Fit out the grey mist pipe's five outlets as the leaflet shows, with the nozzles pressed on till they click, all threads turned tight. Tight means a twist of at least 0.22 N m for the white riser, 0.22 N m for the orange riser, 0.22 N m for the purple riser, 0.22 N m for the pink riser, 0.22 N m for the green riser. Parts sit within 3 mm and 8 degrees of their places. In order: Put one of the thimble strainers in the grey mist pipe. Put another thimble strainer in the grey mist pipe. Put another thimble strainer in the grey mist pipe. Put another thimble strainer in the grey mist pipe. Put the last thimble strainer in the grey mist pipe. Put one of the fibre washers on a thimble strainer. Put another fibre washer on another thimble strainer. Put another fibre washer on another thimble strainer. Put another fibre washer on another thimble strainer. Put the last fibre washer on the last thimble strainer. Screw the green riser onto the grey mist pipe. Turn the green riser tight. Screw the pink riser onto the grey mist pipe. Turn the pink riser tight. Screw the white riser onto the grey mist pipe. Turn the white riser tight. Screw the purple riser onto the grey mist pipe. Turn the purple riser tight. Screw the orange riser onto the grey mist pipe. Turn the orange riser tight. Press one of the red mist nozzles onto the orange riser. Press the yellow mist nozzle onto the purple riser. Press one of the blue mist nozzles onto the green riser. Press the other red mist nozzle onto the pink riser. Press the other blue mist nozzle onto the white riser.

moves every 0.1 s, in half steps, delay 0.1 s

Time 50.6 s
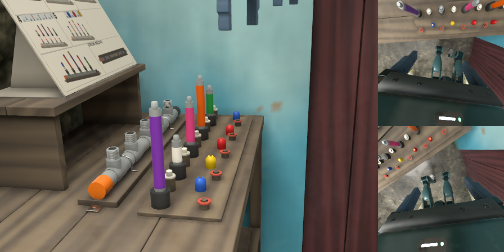C517 R553509508500600500551500586110e617466546 L517515441499600501550500587110e515474367

hold
B501501504
B502504514
B503509528
B505513542
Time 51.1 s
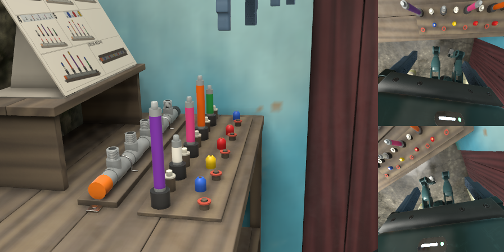C517 R550509506500600500548500588110e614466545 L516515438499600501547500588110e516474365

B506516554
B507519562
B508521568
B508522572
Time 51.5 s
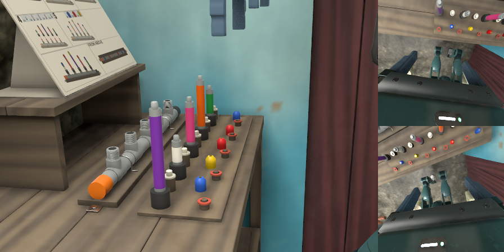C517 R532509487500600500533500595110e591466538 L510515414499600501531500595110e522474345

B508522572
B508521569
B507519563
B506517555
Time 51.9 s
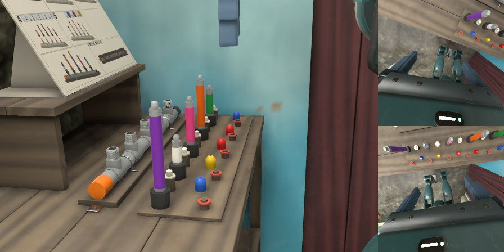C517 R514509459501600500511500599110e560466521 L508515383499600501510499599110e535474318

B505513545
B504509532
B502505519
hold
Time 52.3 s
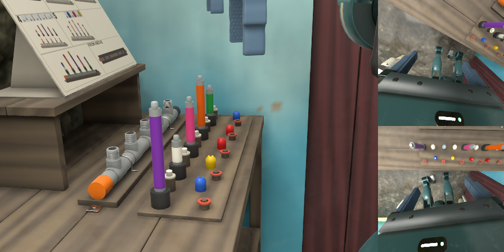C517 R506509442501600500499500600110e542466508 L510515366499600501498499600110e547474303

hold
hold
hold
hold
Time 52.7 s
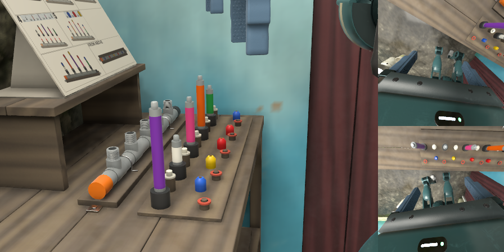C517 R506509442500600500499500600110e541466507 L511515366499600500497500600110e548474302

hold
hold
R500510525500504500460 L505500486
R502522551500508500460 L509500469
R504532575500512500460 L513500453
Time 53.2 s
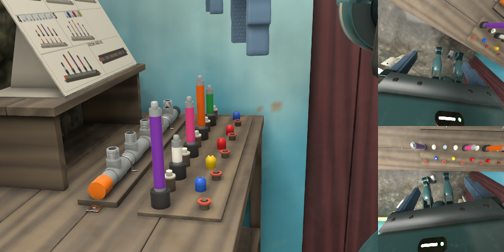C517 R506510443500600500500500600105e542467508 L511515365499600500497500600110e548474301

R504538590500516500460e540538568 L515498445
R502542598500518500460e548540568 L512500450
R502542598500520500460e549544564 L509500463
R504544598500524500460e550548558 L505500480
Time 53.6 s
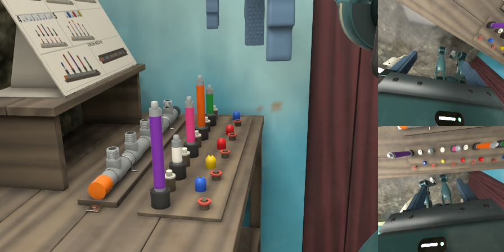C517 R507518462500600500511500599069e550475523 L514515354499600501497499600110e555478293

R503544596502526500466e550550551
R502542597502526500500e550548543
R502544597500526500500
R502544597500528500500
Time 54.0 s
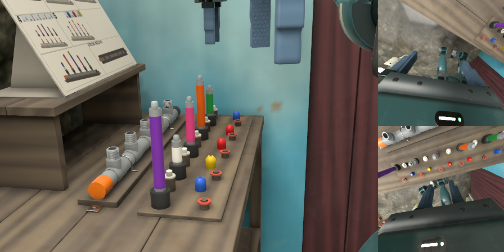C517 R508528484501600500530500596033e562486534 L515515351499600501497499600110e557479292

R502544598502530500500
R502542598502530501500
R503542596500528500500
R503542596500528500500
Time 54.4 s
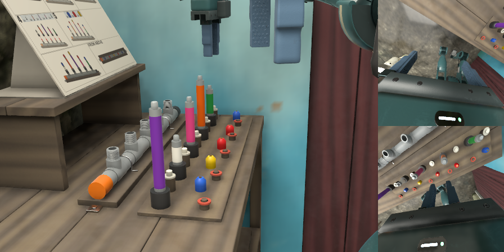C517 R508538505500600500550500587026e573498541 L515515351499600500497499600110e557479292

R502542598502528500500
R504540598502528500500
R506540597500528502500
R505540596500526502500
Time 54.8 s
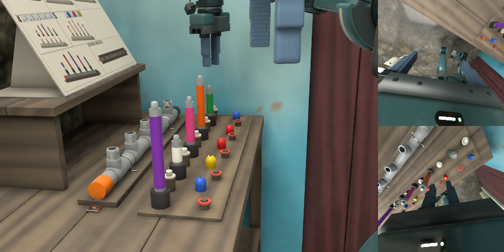C517 R509547527501600500567500574026e581505544 L515515351499600500497500600110e557479292

R507544593500524500500
R507556587502522500500
R507568577502520500500
R504578559500518502500
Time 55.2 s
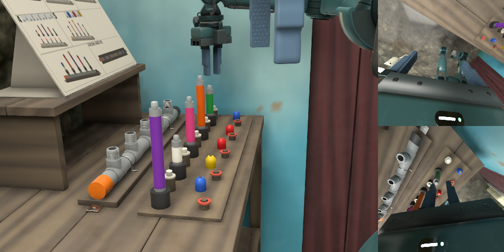C517 R511558548500600500580500560026e585509544 L515515351499600500497500600110e557479292

R501584537500516502500
R500570516500510500500
R499546504502504500500
R500522500
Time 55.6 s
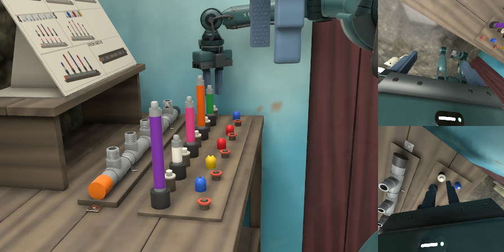C517 R512574557500600499586500550026e585510544 L515515351499600500497500600110e557479292

R500508500
hold
hold
hold
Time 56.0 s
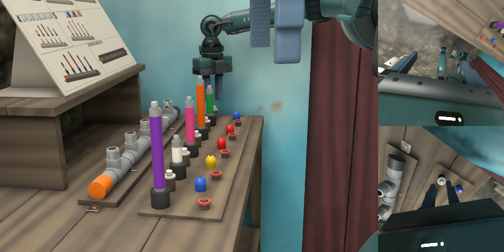C517 R512578557500600500587500550026e584510544 L515515351499600500497500600110e557479292

R502516501500502500500
R502530501
R502528501
R500518500
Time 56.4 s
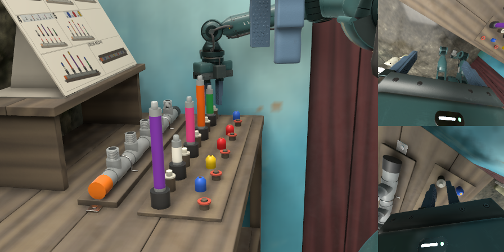C517 R512582557500600500587499549026e584510544 L515515351499600500497500600110e556479292

R500510500
hold
R500500500
R500500500500500500484
hold
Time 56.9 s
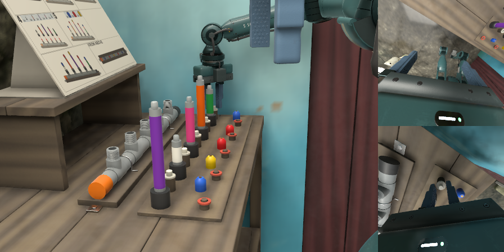C517 R512584557500600500587499549026e584510544 L515515351499600500497500600110e556479292

hold
hold
hold
hold
R500490500
